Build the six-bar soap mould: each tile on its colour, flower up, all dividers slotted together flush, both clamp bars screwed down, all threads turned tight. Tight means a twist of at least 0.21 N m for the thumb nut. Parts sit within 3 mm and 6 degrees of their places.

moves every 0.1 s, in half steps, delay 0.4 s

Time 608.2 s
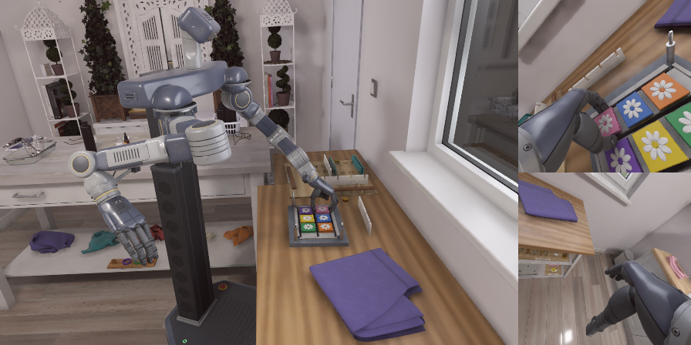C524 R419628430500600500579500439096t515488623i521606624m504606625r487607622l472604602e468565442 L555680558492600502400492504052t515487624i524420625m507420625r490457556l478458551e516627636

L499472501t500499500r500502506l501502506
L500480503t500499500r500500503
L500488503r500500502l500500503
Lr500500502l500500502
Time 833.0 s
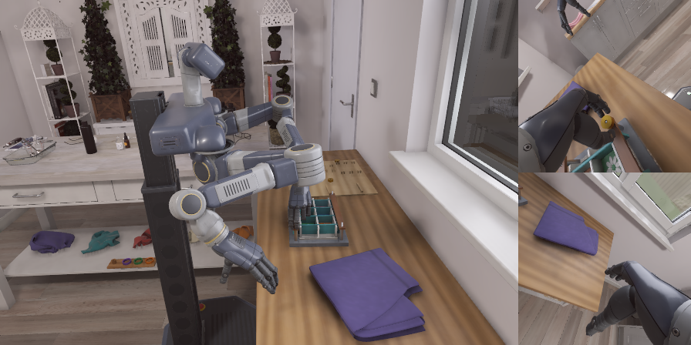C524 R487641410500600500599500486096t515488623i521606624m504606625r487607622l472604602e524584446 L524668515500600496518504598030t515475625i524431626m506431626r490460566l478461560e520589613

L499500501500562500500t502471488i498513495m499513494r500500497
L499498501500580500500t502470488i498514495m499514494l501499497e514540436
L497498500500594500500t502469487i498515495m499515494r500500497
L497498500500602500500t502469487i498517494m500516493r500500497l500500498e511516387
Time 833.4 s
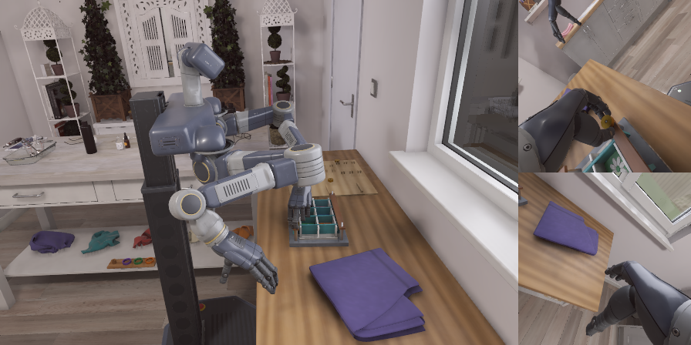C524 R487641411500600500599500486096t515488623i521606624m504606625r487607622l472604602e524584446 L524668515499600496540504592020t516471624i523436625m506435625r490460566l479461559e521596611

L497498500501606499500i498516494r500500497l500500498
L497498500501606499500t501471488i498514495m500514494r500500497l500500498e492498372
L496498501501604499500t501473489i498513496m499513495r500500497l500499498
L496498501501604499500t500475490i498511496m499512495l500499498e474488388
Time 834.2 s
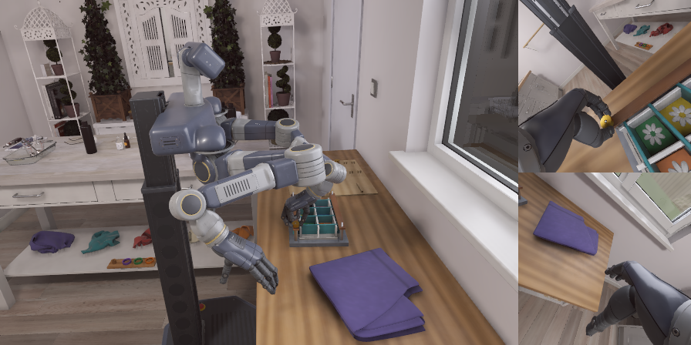C524 R487641410500600500599500486096t515488623i521606624m504606625r487607622l472604602e524584446 L524668515496600500598504479018t516470624i524437625m506436625r490460559l479460554e522603575

L494498503501532499500t499479493
L496498504i499508498r499498499
hold
L497498503500500500500
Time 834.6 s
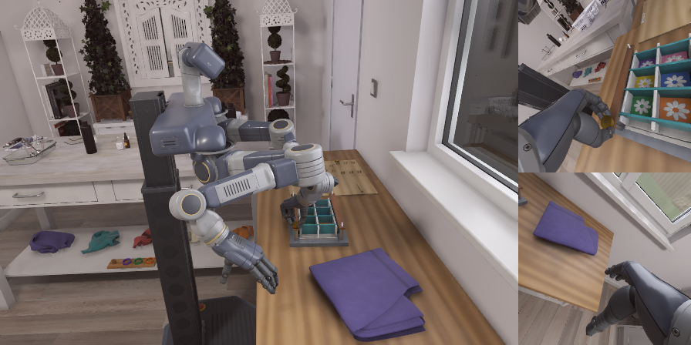C524 R487641410500600500599500486096t515488623i521606624m504606625r487607622l472604602e524584446 L524668515497600503556504417019t516471624i524437625m506437625r490459557l478458551e516599558

hold
hold
hold
hold
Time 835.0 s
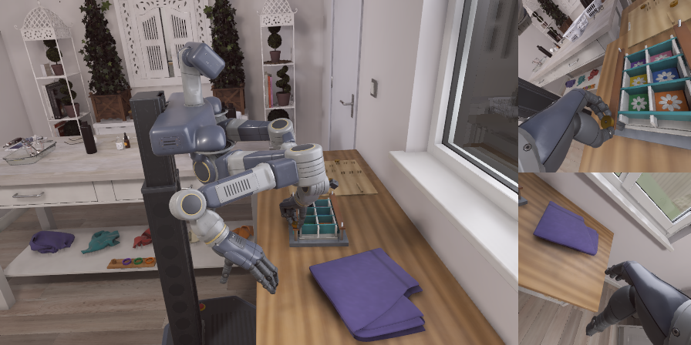C524 R487641410500600500599500486096t515488623i521606624m504606625r487607622l472604602e524584446 L524668515497600504550504413019t516471624i524438625m506437625r489457556l478458551e515598557

L496498504500488497500t499489497i499504499m500504499
L496498504502470496500t500501500i500501500m500501500
L496498504500440497500t500501500i500498500m500499500
L496498504499412499500t501502500i500497500m500497500e521514541
L498498504499400499500t501502500i500496500m500496500
L501498504499398499500t501503500i500494500m500495500r500501502l500501501e527512583
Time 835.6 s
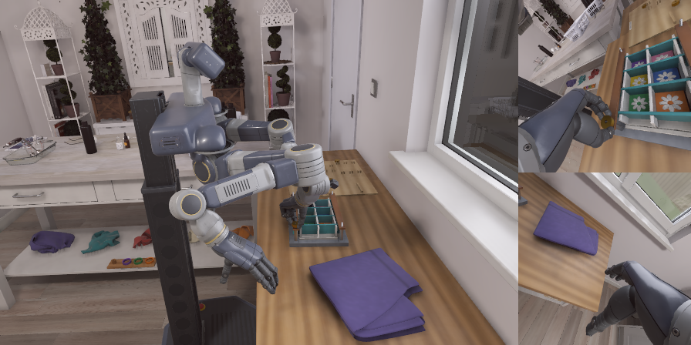C524 R487641410500600500599500486096t515488623i521606624m504606625r487607622l472604602e524584446 L524668515497600504553505415019t515471624i524438625m506436625r489457556l478458551e515599557

L501500504499396499500r501503503l500500503
L497500503499396499500r500501505l500501503e520506609
L497500503500396500500t499500500i499499500m500499500r500501503l501502506
L499498501500396500500r500499505e502496612
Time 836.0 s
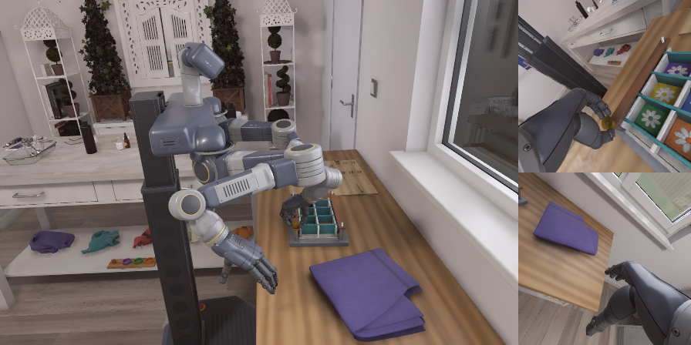C524 R487641410500600500599500486096t515488623i521606624m504606625r487607622l472604602e524584446 L524668515497600502594504467027t515476625i524434625m506433625r489457556l478458551e521602571

L499496501497396500500r500501505l500500503
L497498503497398497500r500501505l500500502e487476601
Re503502503 L497500503497400497500e483452580
L497498503497406500500
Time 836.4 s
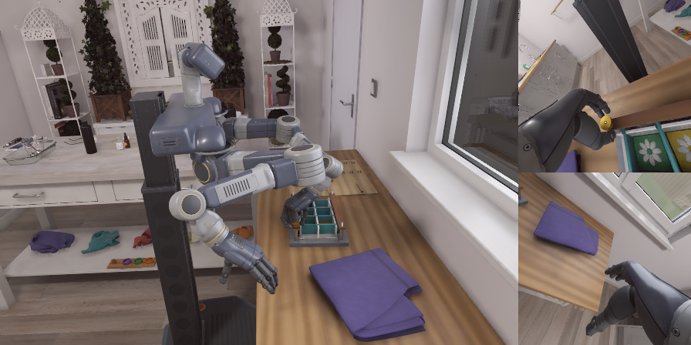C524 R487641410500600500599500486096t515488623i521606624m504606625r487607622l472604602e524584446 L524668515497600499590503543032t515477625i524430625m506430625r490459561l478460556e523603595

L497498503497438500500
Ll501500501
hold
hold
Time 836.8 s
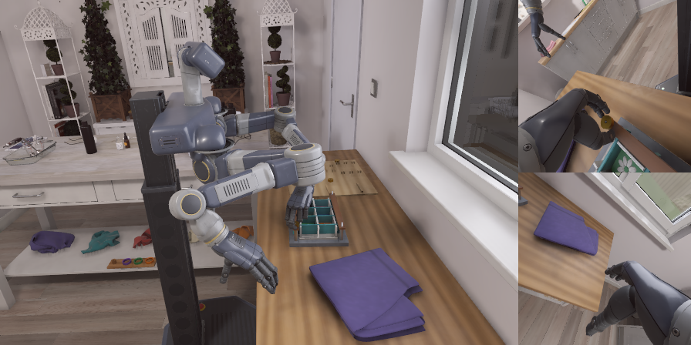C524 R487641411500600500599500486096t515488623i521606624m504606625r487607622l472604602e524584446 L524668515499600497544503590032t515477625i523430625m506430625r490460566l478460559e521597610

hold
hold
L497498500500504500500t500494500i500505500m500504500
L497498500500510500500e501510499
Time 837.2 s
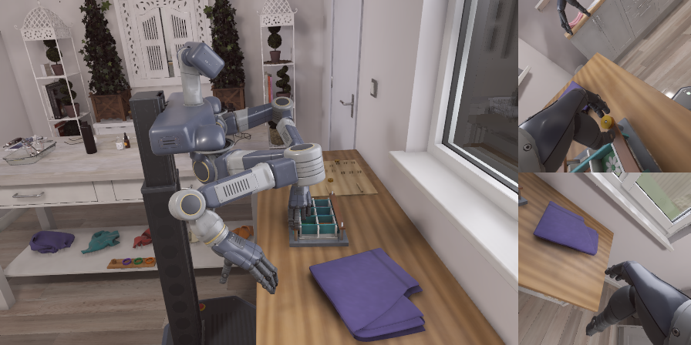C524 R487641410500600500599500486096t515488623i521606624m504606625r487607622l472604602e524584446 L524668515500600496518504598032t515477625i523430625m506430625r490460566l479461559e520591614

L499500501500520500500t500494500i500505500m500504500e503522494
L499500501499532501500t500499500i500505500m500505500
L499500501499550501500t500498499i500501500m501500500e508546476
L499500501500568500500t501485496i499506498m500505498r500500498l500500499
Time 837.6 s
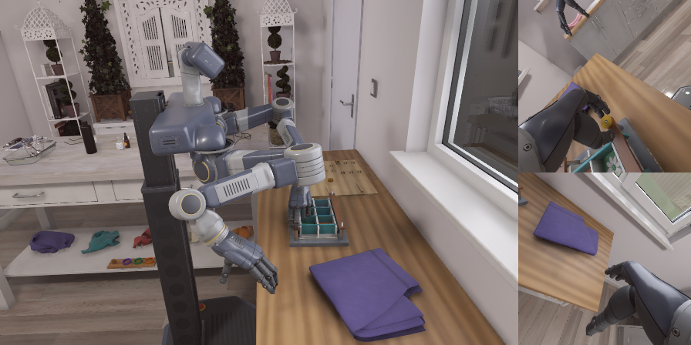C524 R487641410500600500599500486096t515488623i521606624m504606625r487607622l472604602e524584446 L524668515500600496520504598027t515474625i523432625m506432625r490460566l479461560e520591614

L499500501501586499500t502473491i498511496m500510496r500500497l500500497e515534427
L497500500501598499500t502476492m499510496
L496498501500604500500t502474490i499514495m499511495r500500497l501500497e508514384
L496498501500606500500t502472489i499515495m499511495r500500497l501499498
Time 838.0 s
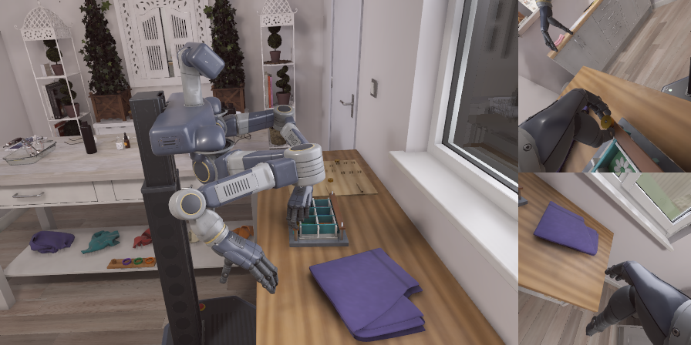C524 R487641411500600500599500486096t515488623i521606624m504606625r487607622l472604602e524584446 L524668515498600496549505587023t515472625i524435626m506435625r490460566l479461560e521598611

L494498500501606499500t502471487i498516494m500512494l501499498e489494375
L494498503501604499500t502472488i497515495m500511495r500500497l500500498
L494498503501604499500t502473489i497514495l500500498e474488391
L494498503501606499500m500510496r500499497l500500498
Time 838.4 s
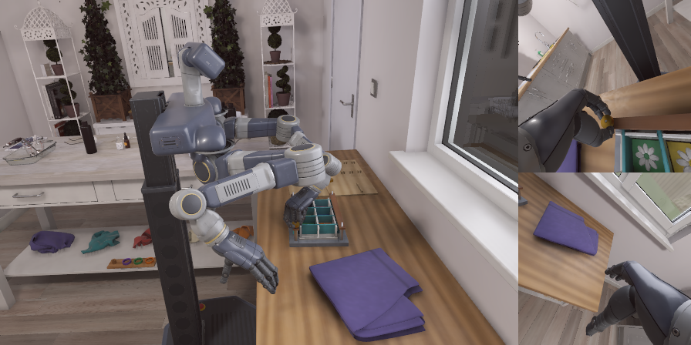C524 R487641410500600500599500486096t515488623i521606624m504606625r487607622l472604602e524584446 L525668515496600498598504521018t516469624i524436625m505436624r490460562l479460556e523604586

L494498503501606499500e471482426
L494496503501598499500r500499498l500499498
L496496504501562499500t500474490i498513496m500508497r500499498
hold
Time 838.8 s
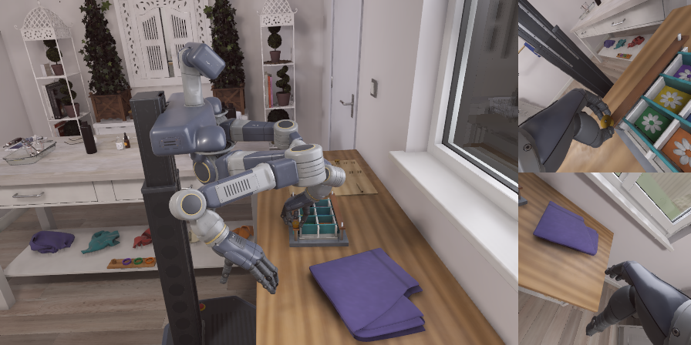C524 R487641410500600500599500486096t515488623i521606624m504606625r487607622l472604602e523584446 L524668515496600501589504454018t516470624i524436625m505437624r490460560l479460554e520602568

Lt499475491r500499499l500499499
Li498512496r499499499
L497498503500500500500t499476491m501507497r499498499
hold
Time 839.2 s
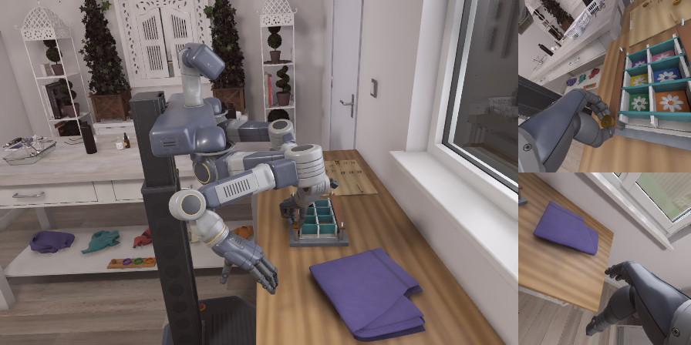C524 R487641410500600500599500486096t515488623i521606624m504606625r487607622l472604602e524584446 L524668514497600503550504414019t517470624i524436625m505437624r490459557l478459552e516599557

hold
hold
L496498504500488497500t500480493i499510497m500507497
L495496507502472496500t500491498i499504499m500503499
